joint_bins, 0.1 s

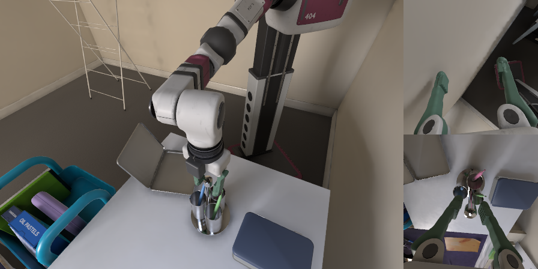R joints 48 56 28 -140 93 -162, 484 -525 971, 0 0 -100, 79 61 0, 34. L joints 42 129 129 -59 85 -139, 273 288 1285, 45 16 -88, 4 -99 -16, 100. Torso joints 818. Camera 724 -585 1376, -69 16 -70, 28 96 -6

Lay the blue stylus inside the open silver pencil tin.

126 132 139 133 135 142 88 128 128 128 128 128 128 255 128
